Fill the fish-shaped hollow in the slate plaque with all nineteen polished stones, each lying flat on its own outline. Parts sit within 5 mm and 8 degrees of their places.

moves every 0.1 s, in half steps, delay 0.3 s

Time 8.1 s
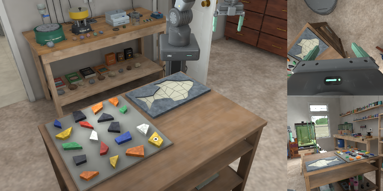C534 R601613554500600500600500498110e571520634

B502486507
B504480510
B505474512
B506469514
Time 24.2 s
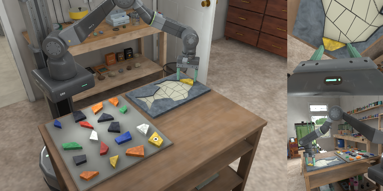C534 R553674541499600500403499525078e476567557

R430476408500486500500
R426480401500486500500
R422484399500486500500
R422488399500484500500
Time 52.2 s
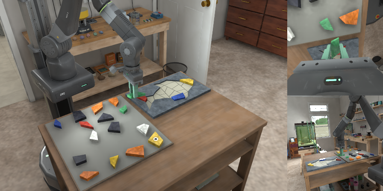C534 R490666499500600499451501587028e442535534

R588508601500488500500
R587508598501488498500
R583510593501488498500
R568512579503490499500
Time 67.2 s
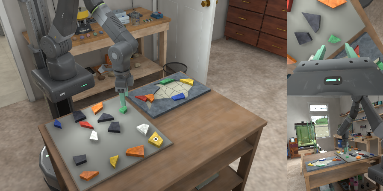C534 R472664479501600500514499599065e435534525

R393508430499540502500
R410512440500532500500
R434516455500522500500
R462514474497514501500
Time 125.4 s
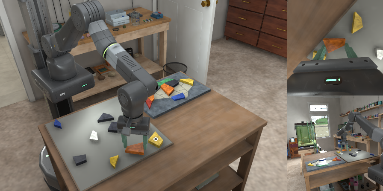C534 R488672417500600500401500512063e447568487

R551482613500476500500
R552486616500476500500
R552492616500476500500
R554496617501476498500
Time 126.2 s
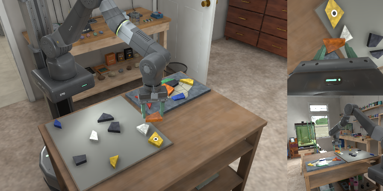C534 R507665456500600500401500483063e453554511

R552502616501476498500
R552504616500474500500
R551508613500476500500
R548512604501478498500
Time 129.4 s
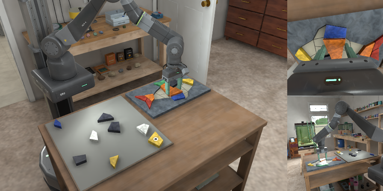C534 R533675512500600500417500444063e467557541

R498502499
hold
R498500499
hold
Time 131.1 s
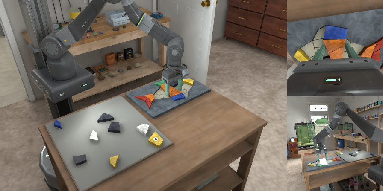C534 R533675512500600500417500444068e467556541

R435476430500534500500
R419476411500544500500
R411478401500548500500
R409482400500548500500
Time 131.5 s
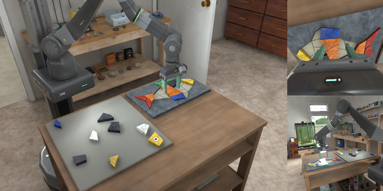C534 R527669505500600500411500455068e461551536

R409488400499550502500
R409492400499550502500
R409496400499548502500
R409498400498548499500
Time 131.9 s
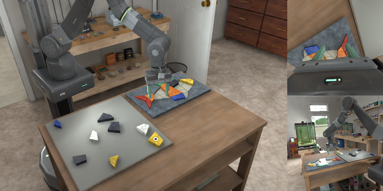C534 R511665487500600501401500485068e453546527

R409498400498550499500
R408498402499550502500
R411498401499548502500
R411500401499548502500
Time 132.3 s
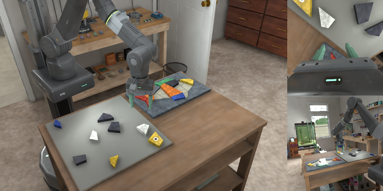C534 R489664462501600500404501527068e442544513

R409500400500550500500
R408504402500550500500
R411504401499550502500
R413506402499548502500
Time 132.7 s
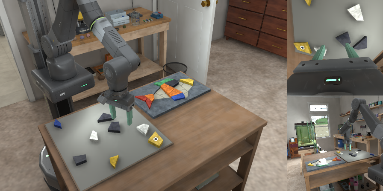C534 R469664440500600500420500560068e433546500

R415508406499546502500
R425510420497540501500
R447510442498530499500
R469508466500518500500
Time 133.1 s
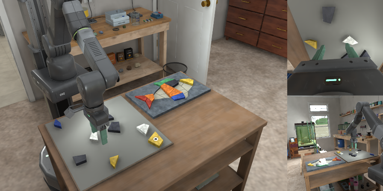C534 R452665421500600501444499583068e427550490

R487504487499508502500
hold
hold
hold
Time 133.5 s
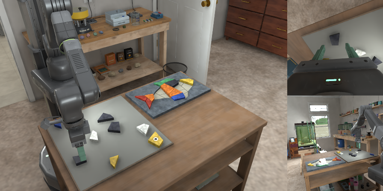C534 R440668406500600501466499594068e422556480

hold
hold
R502498504
hold
R502498504
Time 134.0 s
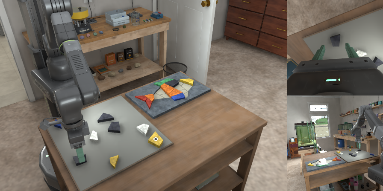C534 R440668406500600500466500594068e422556481

hold
hold
R498506503500500500473
R497512505
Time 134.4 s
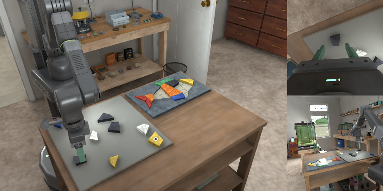C534 R440668407500600500466500594068e422556481

R498514503
R499514502
R499514502
R501512503
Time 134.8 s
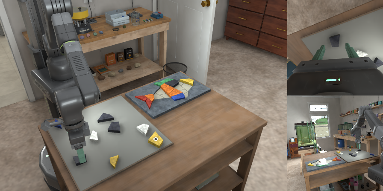C534 R440670407500600500466500594063e422557480

R501510503
R501510503
R499510502
R499512502
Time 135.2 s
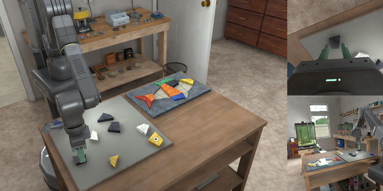C534 R440673407500600500466500594041e423559479

R499508502
hold
hold
R501498503501500498460
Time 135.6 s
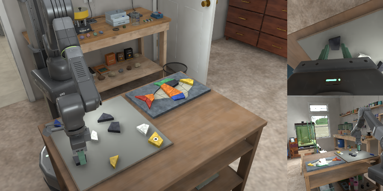C534 R440676407500600500466500594041e423560478

hold
hold
hold
hold
hold
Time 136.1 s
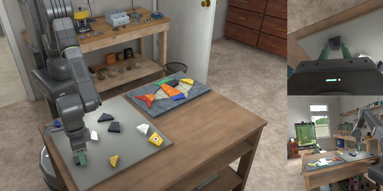C534 R440676407500600501466499594041e423560478

hold
R499492502
R499484502
R499474502
R502470504
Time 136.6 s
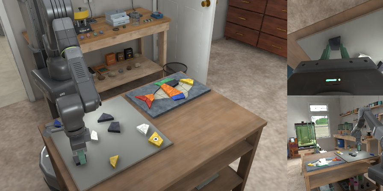C534 R440676407500600501466499594032e423560478

R515474517
R531480536499498502500
R557480562499496502500
R578480583500494500500
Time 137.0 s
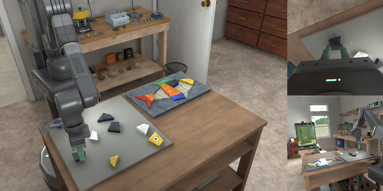C534 R440671408501600501466500594032e422558480

R589484594
R592488598501496498500
R592488598501494498500
R592490598500494500500
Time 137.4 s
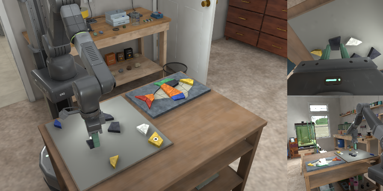C534 R456667424500600500463500593032e429550492

R591494600500494500500
R592496598
R593496597501496498500
R592498598501494498500
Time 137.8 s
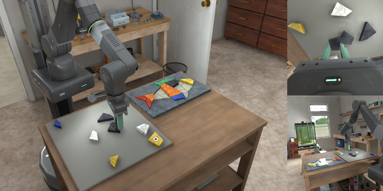C534 R474665443500600500459500591032e436547502

R590498597500494500500
R590498597500494500500
R592500598501494498500
R590498597501494498500
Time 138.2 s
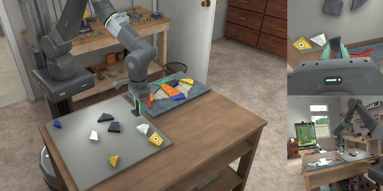C534 R497665467500600500456500590032e448546517

R590500597
R590504597501496498500
R590506597501494498500
R589506594501494498500
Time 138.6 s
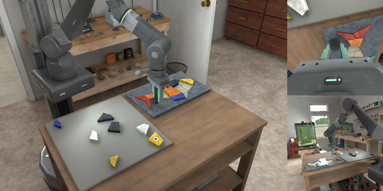C534 R517665488500600500452500588032e457549529

R588508593500494500500
R582510587
R561512567501496498500
R539512543
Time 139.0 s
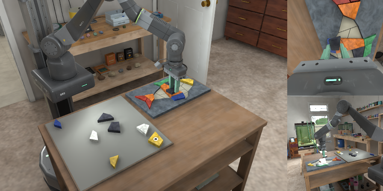C534 R538667509500600500448500586032e467556540

R518510521
R504504505
hold
hold
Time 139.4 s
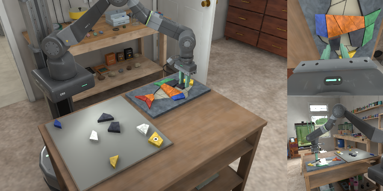C534 R548670520500600500447500585032e472562545

R497498501
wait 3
R496498500
R494498498
hold
hold
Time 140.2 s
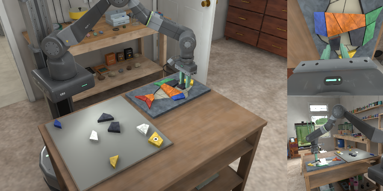C534 R548670520500600500447500585032e473563545

hold
R498498499
R501500498
R501502498
R499506497
R498508499
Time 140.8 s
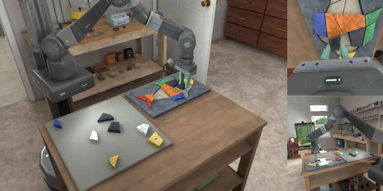C534 R547671519500600500447500585032e473563545

R497508501
R497508501
R497508501
R497508501
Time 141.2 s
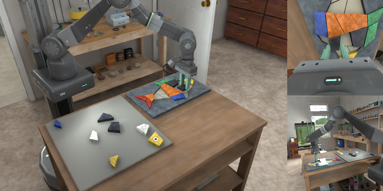C534 R548672519500600501447500585032e473564545

R497506501
R497506501
R498504499
R497502498
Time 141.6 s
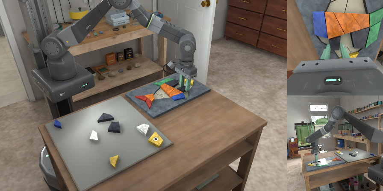C534 R548675519500600501447500585032e474565545

R497500498
R497500498
hold
hold
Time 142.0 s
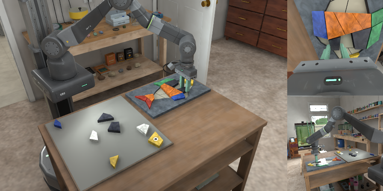C534 R548676519500600501447500585032e475566544

R497498501498500499533
hold
R497498501500500500500
hold
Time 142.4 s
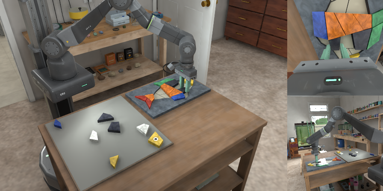C534 R548676519501600500447500585032e475566544

hold
hold
hold
R497488501
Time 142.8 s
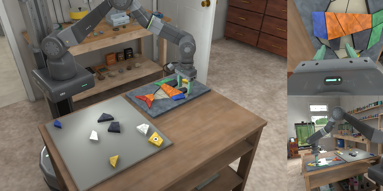C534 R548676519500600500447500585065e475566544

R497472501
R486462491500504500500
R470462476500508500500
R446468454500512500500
R425470436500518500500
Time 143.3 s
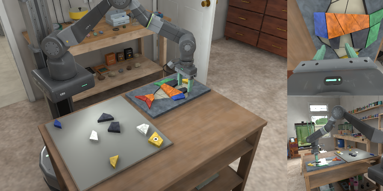C534 R547672518500600500448500585065e473563544

R410474426500524500500
R404480420500524500500
R402488419500524500500
R402494419500526500500
